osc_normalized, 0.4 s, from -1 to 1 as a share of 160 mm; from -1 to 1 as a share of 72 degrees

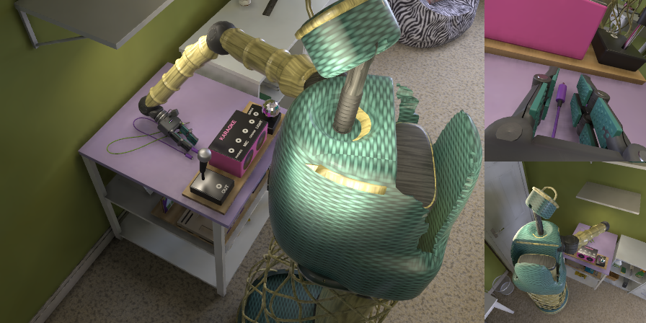R 564 -455 40, -82 38 -42, 42 91 0, 30. Base. Camera 170 717 1496, 9 -61 -79, -99 -17 2

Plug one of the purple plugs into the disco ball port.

[-0.041, 0.021, -0.072, 0.000, 0.000, 0.000, 0.47, 0.000, 0.000, 0.000]
